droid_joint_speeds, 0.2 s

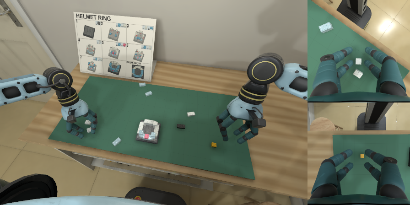R joints 89 56 -92 114 107 -98 -31, 353 -203 931, -37 1 -93, 1 100 1, 27, tips 19 -22 131, 19 21 131, -19 22 131, -19 -22 131. L joints 83 83 -102 116 -79 83 154, 318 317 847, -31 -21 -93, -56 83 0, 27, tips 19 22 131, 19 -22 131, -19 -21 131, -19 22 131. Torso joints 667. Base. Head 10 53. Camera 126 13 1358, 59 10 -80, 17 -98 0

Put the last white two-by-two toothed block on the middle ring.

[0.00, 0.00, 0.00, 0.00, 0.00, 0.00, 0.00, 0.76, 0.000, 0.000, 0.000, 0.000, 0.000, 0.000, 0.000, 0.000, 0.000, 0.000, 0.000, 0.000, -0.03, -0.03, -0.02, -0.03, -0.02, -0.03, -0.04, 0.78, 0.000, -0.015, 0.000, 0.000, 0.013, 0.000, 0.000, 0.013, 0.000, 0.000, -0.011, -0.002, 0.000, 0.000, 0.000, 0.00, 0.00, 0.00]
